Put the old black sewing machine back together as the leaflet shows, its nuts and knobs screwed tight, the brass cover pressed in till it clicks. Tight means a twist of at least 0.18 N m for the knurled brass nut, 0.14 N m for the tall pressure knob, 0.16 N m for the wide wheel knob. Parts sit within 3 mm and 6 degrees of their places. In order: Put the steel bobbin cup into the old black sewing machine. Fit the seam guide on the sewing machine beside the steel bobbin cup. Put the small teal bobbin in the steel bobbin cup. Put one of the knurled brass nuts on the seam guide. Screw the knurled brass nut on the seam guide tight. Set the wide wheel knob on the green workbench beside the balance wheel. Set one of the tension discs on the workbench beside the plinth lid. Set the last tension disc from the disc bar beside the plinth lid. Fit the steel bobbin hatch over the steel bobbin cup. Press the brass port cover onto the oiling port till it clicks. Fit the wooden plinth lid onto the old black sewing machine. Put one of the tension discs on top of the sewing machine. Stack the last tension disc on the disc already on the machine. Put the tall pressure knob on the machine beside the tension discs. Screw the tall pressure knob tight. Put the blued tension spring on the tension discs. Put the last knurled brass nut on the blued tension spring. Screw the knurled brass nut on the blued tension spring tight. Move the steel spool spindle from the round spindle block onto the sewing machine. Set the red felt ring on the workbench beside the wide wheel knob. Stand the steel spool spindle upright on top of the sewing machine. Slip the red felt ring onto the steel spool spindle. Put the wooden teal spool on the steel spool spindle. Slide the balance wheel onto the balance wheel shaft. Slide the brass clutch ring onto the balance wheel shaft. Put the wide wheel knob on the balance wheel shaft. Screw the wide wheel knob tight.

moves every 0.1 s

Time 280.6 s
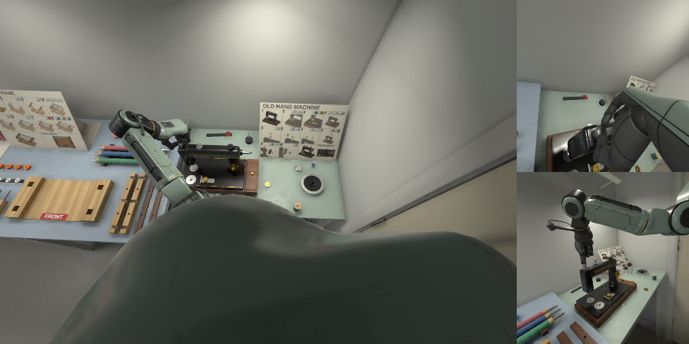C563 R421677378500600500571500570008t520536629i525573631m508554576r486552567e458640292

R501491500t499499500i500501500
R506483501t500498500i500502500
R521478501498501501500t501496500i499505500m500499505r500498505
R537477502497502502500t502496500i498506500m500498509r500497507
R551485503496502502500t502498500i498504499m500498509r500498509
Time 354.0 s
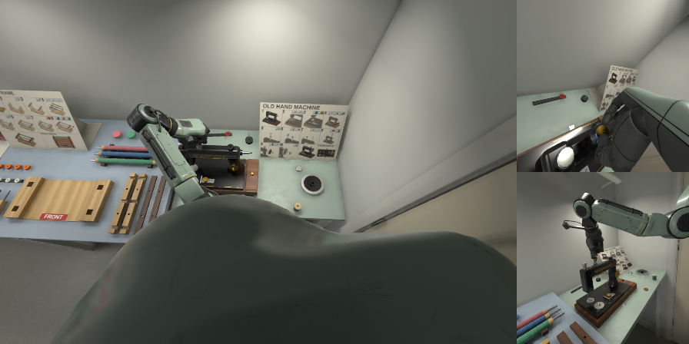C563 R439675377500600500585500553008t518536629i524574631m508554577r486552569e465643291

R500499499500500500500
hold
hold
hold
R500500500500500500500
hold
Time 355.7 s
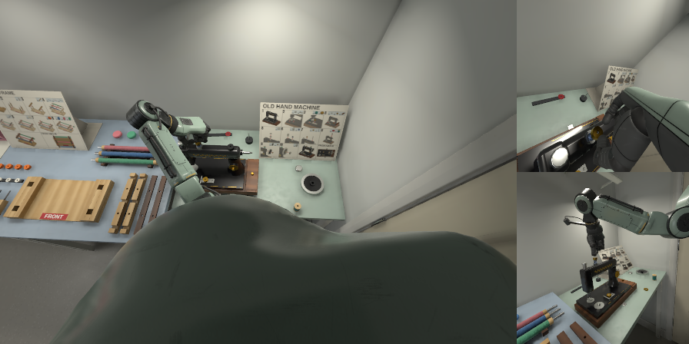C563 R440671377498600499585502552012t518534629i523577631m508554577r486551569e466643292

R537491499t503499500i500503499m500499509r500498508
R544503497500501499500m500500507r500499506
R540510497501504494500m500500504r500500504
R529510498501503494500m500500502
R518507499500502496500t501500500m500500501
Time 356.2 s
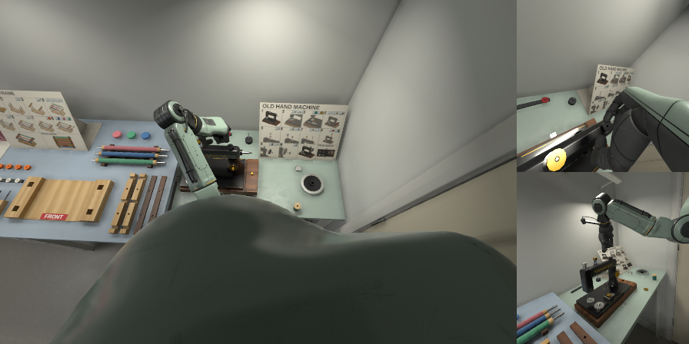C563 R461671376497600500585503552015t521532629i523581630m508552589r487549579e476649288

R511504499500501497500
R506502500m500500501
hold
hold
hold
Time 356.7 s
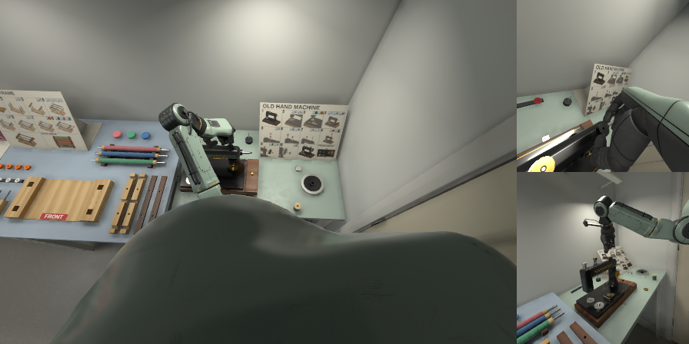C563 R465672376500600500586500551015t522532629i523581630m508552590r487549579e477649287

hold
hold
R500499500
hold
hold
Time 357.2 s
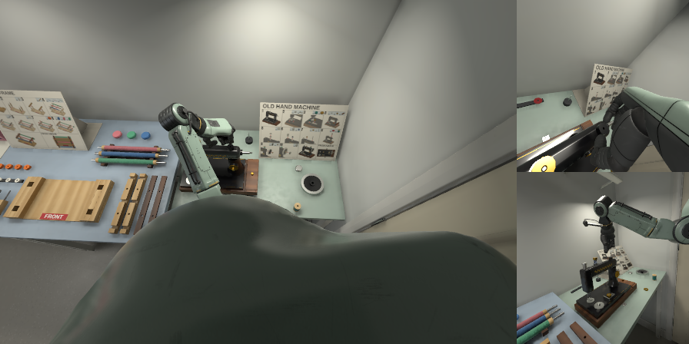C563 R465672376500600500586500551015t522532629i523581630m508552590r487549579e477649287

hold
B500500495
B500500483
B500500468
R502500501 B500500457
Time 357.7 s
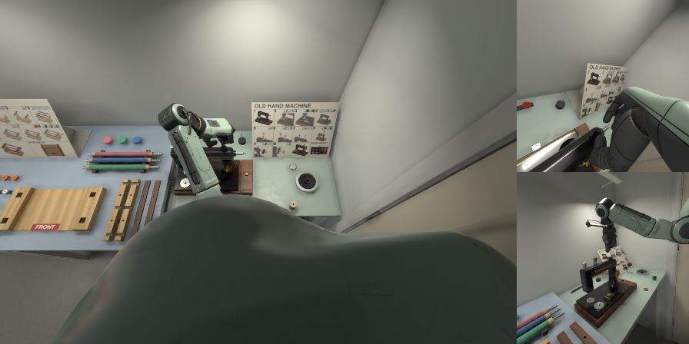C563 R465672376500600500586500551015t522532629i523581630m508552590r487549579e476649286

B500500454
B500500458
B500500469
B500500484
R498499499 B505500496
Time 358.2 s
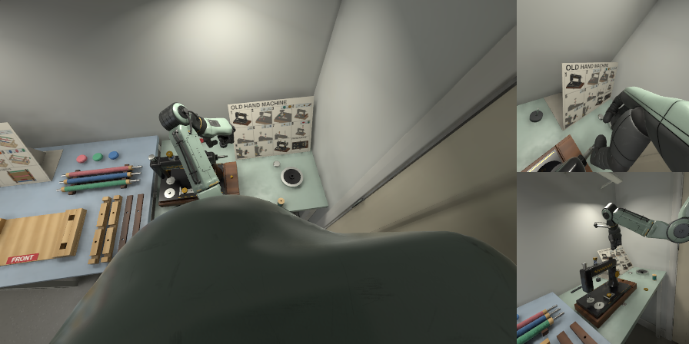C563 R465672376499600500586501551015t522532629i523581630m508552590r487549579e477649287

B515500501
R499501501 B528500501
B539500500
B547500500
B552500500
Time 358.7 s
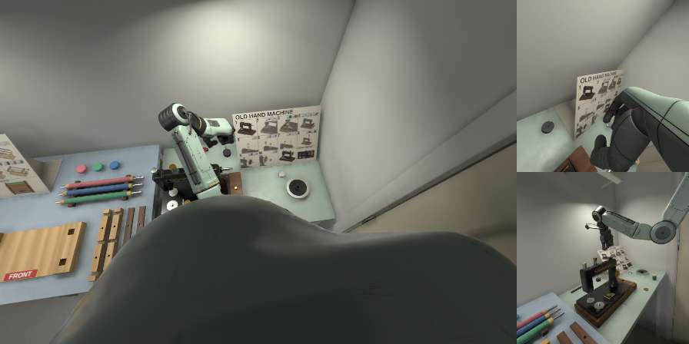C563 R465672376500600500586500551015t522532629i523581630m508552590r487549579e478649284

B552500499
B548500499
B540500499
B530500500
B518500500
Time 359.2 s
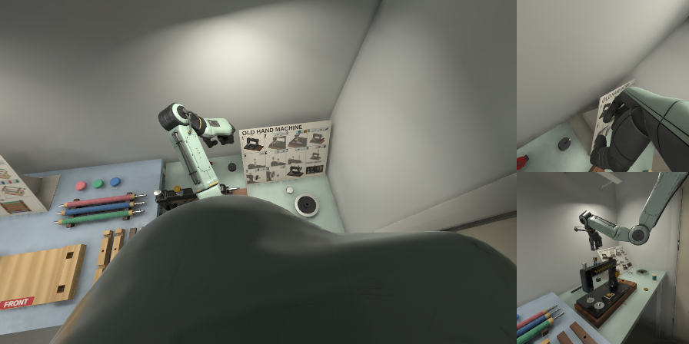C563 R465672375500600500586500551015t522532629i523581630m508552590r487549579e478649286

hold
hold
hold
hold
hold
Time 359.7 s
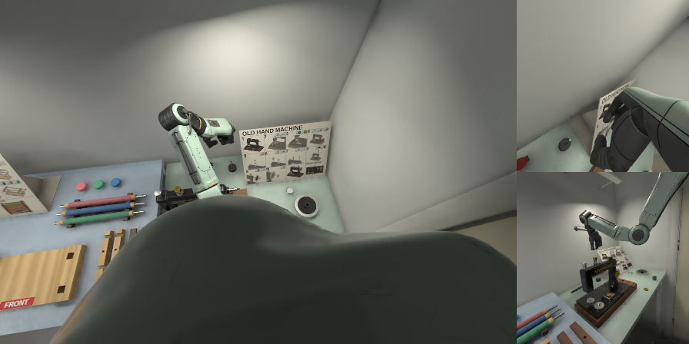C563 R465671376500600500586500551015t522532629i523581630m508552590r487549579e477649288

R497508504501500498500t500501500i500499500
R496516505503499496500t500505500i500496500
R495527507506497492500i500495500
R493538510508495489500t500502500i500499500
R492547512507497490500t500502498i500497498m500500499r500500499
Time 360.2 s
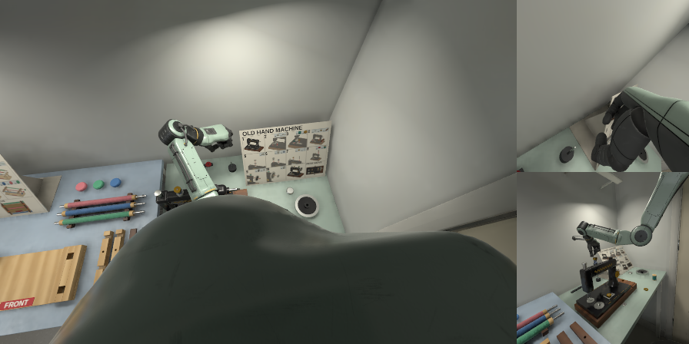C563 R462686381513599509582484554009t522536629i523577630m508552590r487549579e476651284

R492551513506501494500t500498500i500499500m499500500r500500501
R497554513504507501500t500501500
R503553510502513508500t501504499i501496499m500500499r500500499
R512545502497518512500t500501500i500499500m501500500r500499500
R519535495493519512500t500501500i500498500
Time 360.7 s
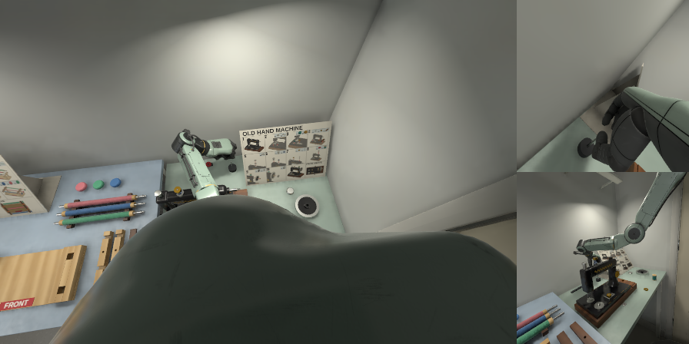C563 R464713384507600507593492535006t523538628i524574630m508552589r487548579e474647290

R517526494493514509500t499499501i499502501m500500501r500500501
R511520495495508505500
R505513497497503502500t500499500
R501508499
hold
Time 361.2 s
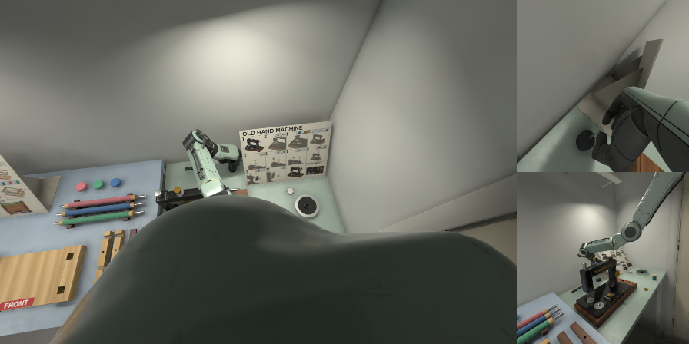C563 R468722382500600499597500525007t522537629i524575631m508552590r487548580e475645295

hold
R500500500
hold
hold
R500507499
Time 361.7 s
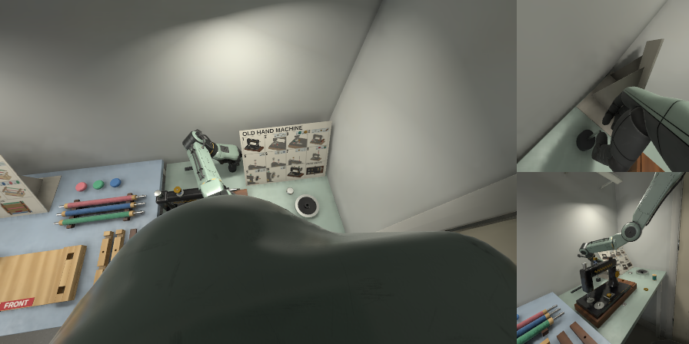C563 R468722382500600500597500525007t522537629i524576631m508552590r487548580e475644295

R501514498501500501500
R501518499
R501520499
R500520500
R499520500
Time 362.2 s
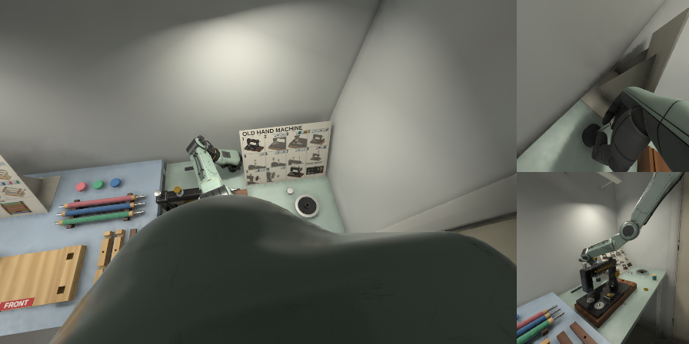C563 R468733382500600500597500525007t522537629i524576631m508552590r487548580e474643298

R500516500
R500509500
R500504500
R500501500
hold
hold
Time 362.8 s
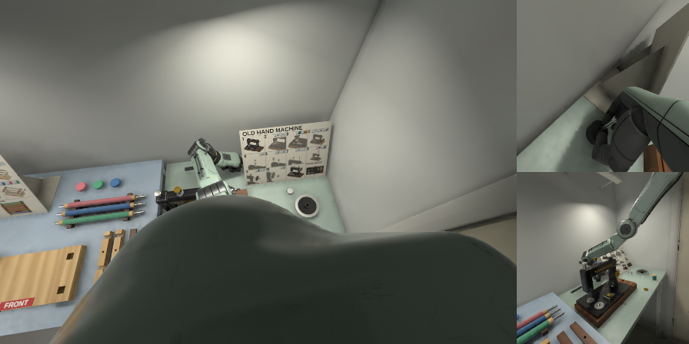C563 R468737382500600500597500525007t522537629i524576631m508552590r487548580e473640301

Rt500504500i501497500
Rt500505500i501495500
hold
Rt500503500i500495500
Ri500495500
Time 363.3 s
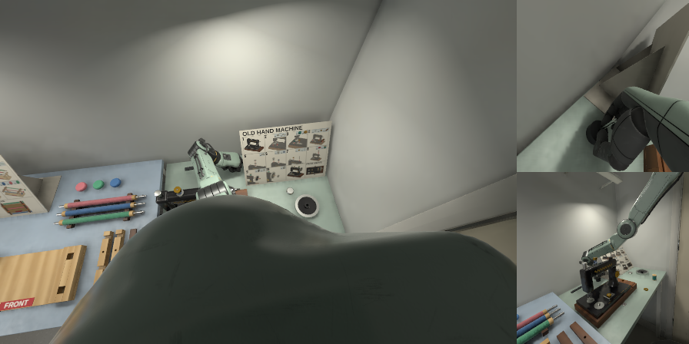C563 R468737382499600500597500525000t522543629i524569631m508552590r487548580e473640301

Rt500502500i500495500
Rt500503500i501495500
Rt500504500i501495500
Rt500501499i500498499
Rt501503497i501496497m500500497r500500497
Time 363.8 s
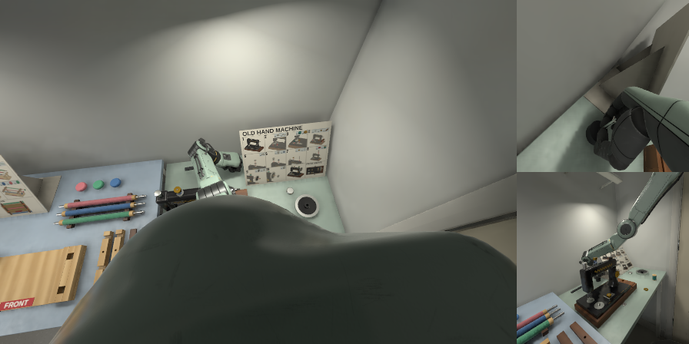C563 R468737382499600500597500525000t522544629i525565631m508552589r487548580e473640301

Rt501506496i501494495m500499496r500500496
Rm500500496
R500496500t501507497i501494497m500500496r500500496
R500491500m500500496
R497484499m500500496r500500497
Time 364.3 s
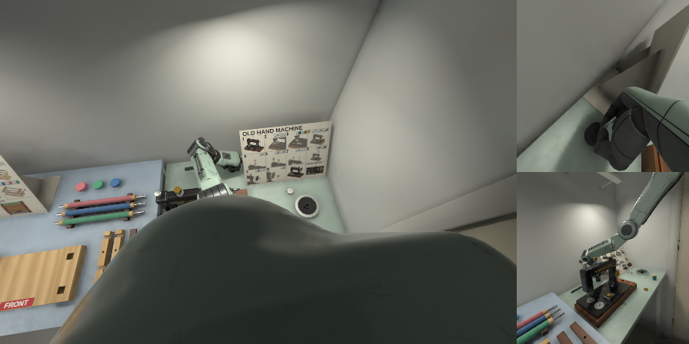C563 R468734382499600500597500525000t522545628i525565630m508552582r487548574e473641299

R492477499500498499500m500500496r500501497
R488472496499493499500
R488472490497488500500m500500496r500501497
R489472486495485500500
R491471484494483499500m500501498r500501497
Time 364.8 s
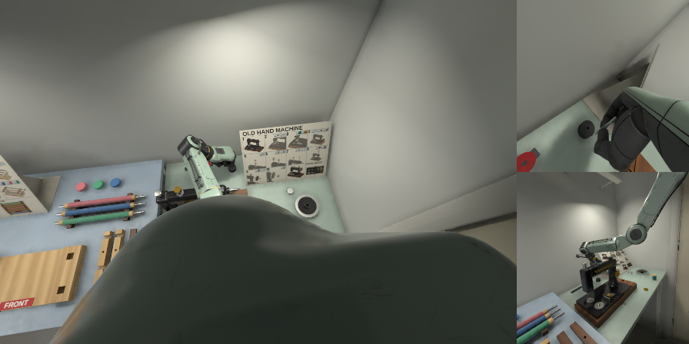C563 R463720378500600497592501540000t522545628i525565630m508552577r486550570e476648289

R495471482493481500500
R497472480491478500500
R499471479491475500500m500501499r500501499
R501469478491473501500
R502469477491472501500
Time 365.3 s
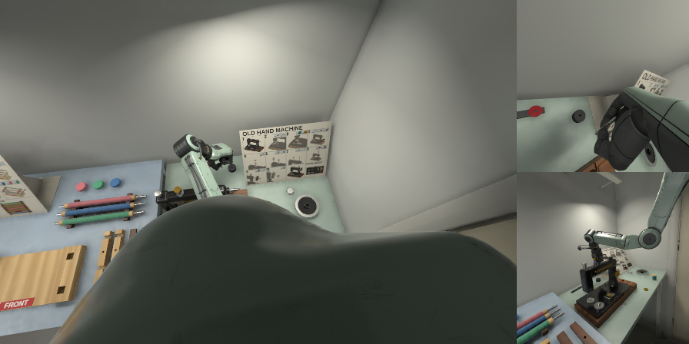C563 R462702365506598482562511578000t522545628i525565630m508554576r486551567e483655275

R503470477492471501500
R504471478493470501500
R504471479493469502500
R504472480495469502500
R503474481496470503500
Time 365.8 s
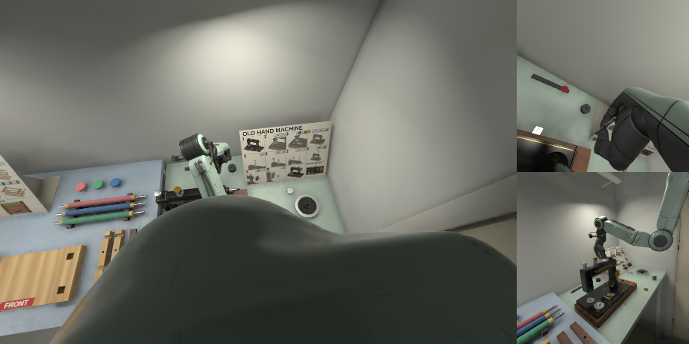C563 R464686353515596478509521597000t522545628i525565630m508554576r486551567e490658265

R502475481497470503500
R502475481499469504500
R501476481501469505500
R501478480502470505500
R500480479502471506500
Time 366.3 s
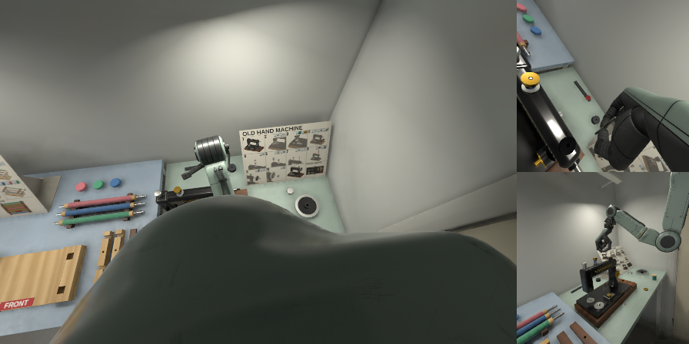C563 R465672342518598490452518586000t522545628i525565630m508554576r486551567e495660259

R498482479502471507500
R497488478502472509500
R496495476502474511500
R496504479501479511500
R497513485500486508500
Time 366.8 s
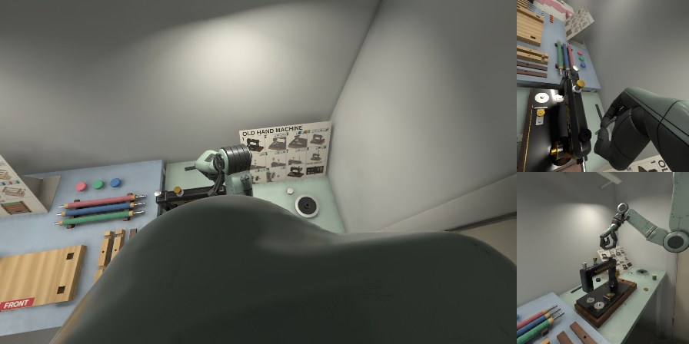C563 R463669331503600500416502555000t522545628i525565630m508554576r486551567e498661250

R498515492499493505500
R499511497
R499506500
hold
hold
hold
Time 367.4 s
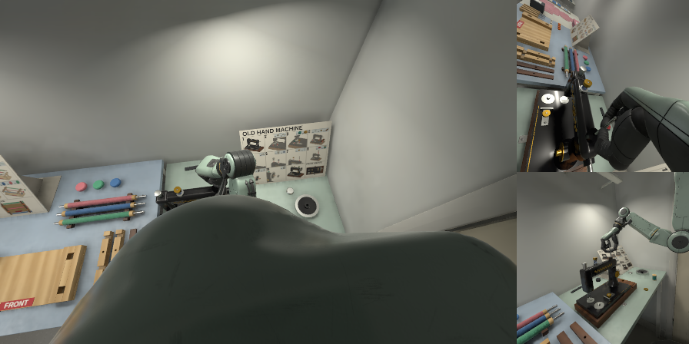C563 R462673330500600500414500551000t522545628i525565630m508554576r486551567e499661246

hold
R500501500500499501500
R501503500500499504500
R501505501500500506500
R501504500
R500503500500500502500
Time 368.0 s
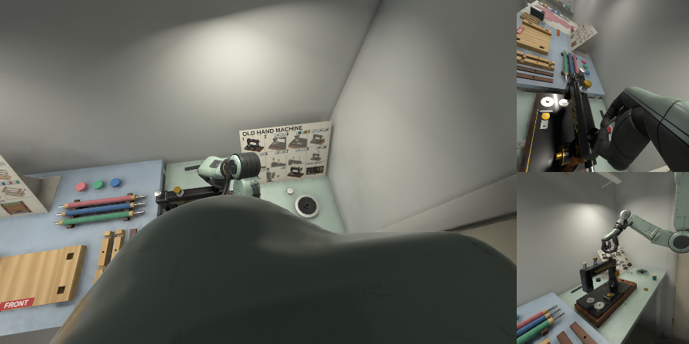C563 R462675330494600500414495551000t522545628i525565630m508554576r486551567e499661244

R500502500
R500502500
hold
R500502500
R500503500
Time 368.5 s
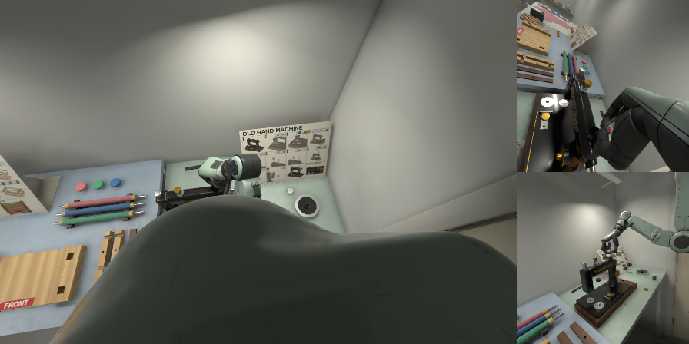C563 R462676330493600500414494551000t522545628i525565630m508554576r486551567e499661243

R500505500
R500506500
R500505500
R500505500
R500505500
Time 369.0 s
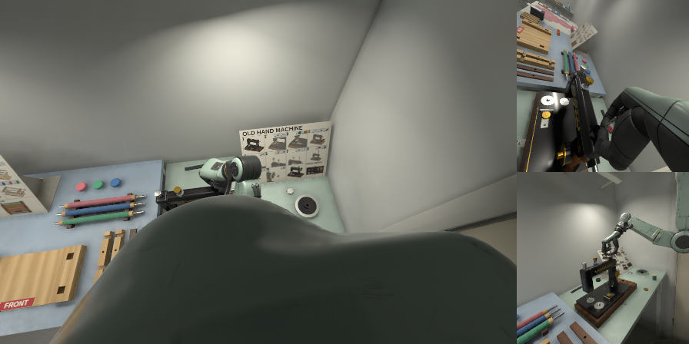C563 R462679330493600500414494551000t522545628i525565630m508554576r486551567e499661242

hold
hold
R500500500500501500500t501505498
Rt501502499i501497498
Rt500499500i500501500
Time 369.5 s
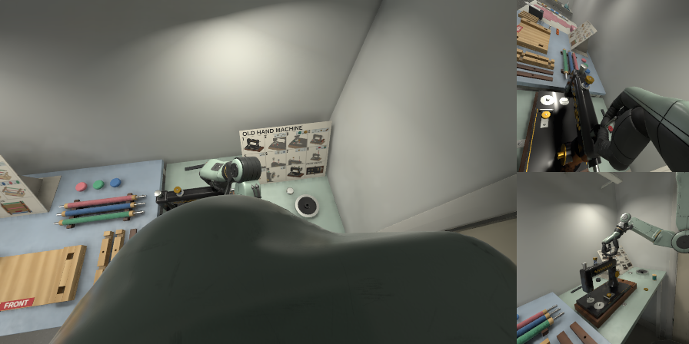C563 R462680330493600500415494552000t522545628i525565630m508554576r486551567e499661241

R500498500
R500492500
R500484500t500499500i500501500
R500477500t500498500i500502500
R500473502501499499500t500494500i499507499m500499502r500499502
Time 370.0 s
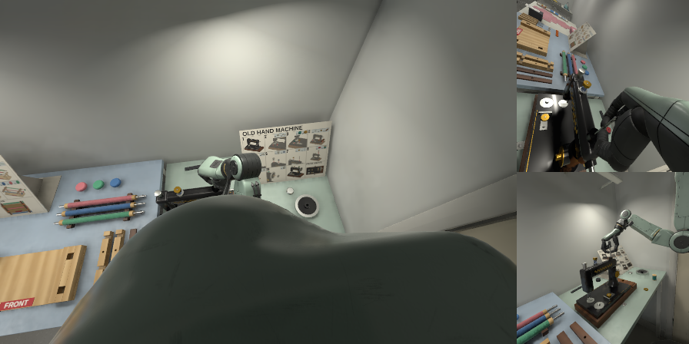C563 R462673330493600500415494552000t522543628i525567631m508554576r486551567e499661244

R499471513503497496500t500491500i498510500m500499507r500498506
R498475525505498492500t500489500i498512500m500498509r500498509
R494495535502507491500t500489502i499511500m500499509r500498508
R489517538497517492500t500494501m500500506r500499506
R487527530494524495500t500498500m500501504
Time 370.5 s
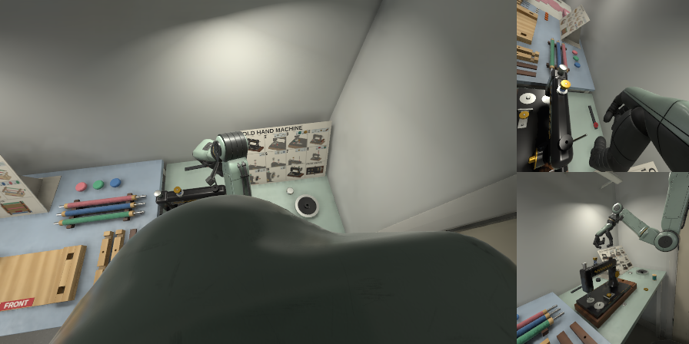C563 R460667344506600502420504560020t522528629i523583630m508552587r487548578e496660260

R487528520494528497500r500500502
R488526512494530498500
R488524508495530499500
R487524507496530499500m500500501
R486525506496531499500
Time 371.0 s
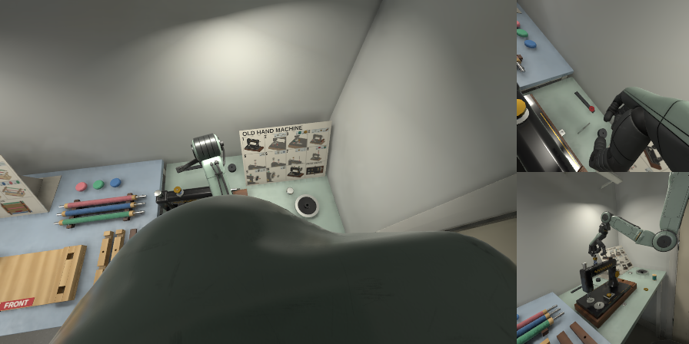C563 R454680350507599487458515590020t522529629i523584630m508553589r487548580e492659262

R485525506497531498500
R485524506498531498500
R484525506498530498500
R483526507499530498500
R483526509500531497500
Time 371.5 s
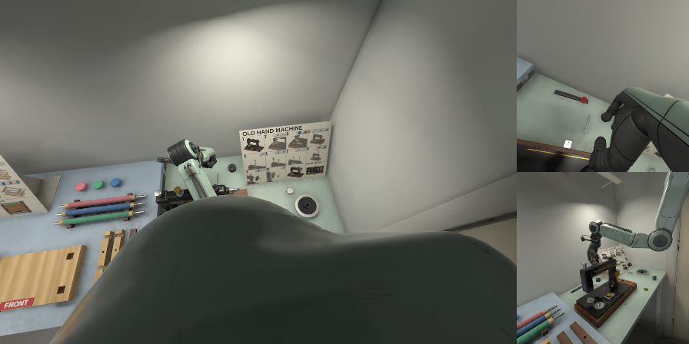C563 R444695354499598478522522595020t522529629i523584630m508553590r487548580e486658267

R482526510501530497500
R482527510502529497500
R483526510502527497500
R487520509503522497500
R491514507503516498500
